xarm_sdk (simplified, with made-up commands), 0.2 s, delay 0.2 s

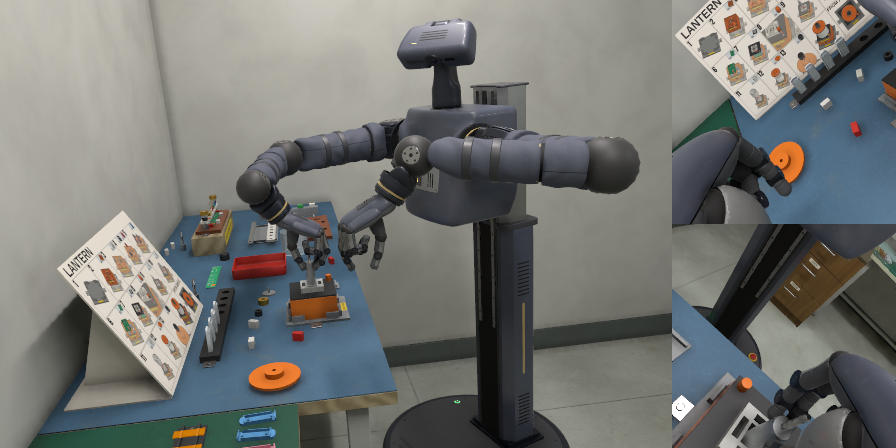R 462 33 120, 0 0 -100, -98 19 0, 12, tips 15 34 124, 24 63 125, 7 60 125, -10 40 63, -21 39 56. L 450 292 191, 0 -1 -100, -91 42 -1, 15, tips 15 -26 125, 15 -68 125, 6 -43 74, -10 -40 66, -21 -39 60. Base. Camera 904 1241 555, -38 -89 -26, -91 41 -9
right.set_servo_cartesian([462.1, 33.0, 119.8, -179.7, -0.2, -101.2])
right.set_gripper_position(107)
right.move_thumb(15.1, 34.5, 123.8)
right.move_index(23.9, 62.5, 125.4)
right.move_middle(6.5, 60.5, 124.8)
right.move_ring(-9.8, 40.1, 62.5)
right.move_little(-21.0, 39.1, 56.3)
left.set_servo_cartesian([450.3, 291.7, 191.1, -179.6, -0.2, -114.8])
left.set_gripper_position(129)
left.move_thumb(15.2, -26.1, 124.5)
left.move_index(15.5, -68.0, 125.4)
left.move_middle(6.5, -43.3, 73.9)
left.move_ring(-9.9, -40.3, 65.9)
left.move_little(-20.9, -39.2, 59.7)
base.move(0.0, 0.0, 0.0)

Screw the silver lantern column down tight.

right.set_servo_cartesian([461.4, 32.0, 119.1, -179.6, 0.1, -139.3])
right.set_gripper_position(0)
right.move_thumb(16.1, 46.1, 119.9)
right.move_index(23.0, 55.6, 123.4)
right.move_middle(6.3, 55.7, 123.6)
right.move_ring(-9.8, 40.1, 58.6)
right.move_little(-20.7, 39.6, 53.5)
left.set_servo_cartesian([450.3, 291.2, 191.2, -179.6, -0.1, -114.8])
left.set_gripper_position(127)
left.move_thumb(15.2, -26.1, 124.3)
left.move_index(15.3, -67.0, 125.4)
left.move_middle(6.4, -43.4, 73.8)
left.move_ring(-9.9, -40.7, 65.4)
left.move_little(-20.7, -39.2, 59.8)
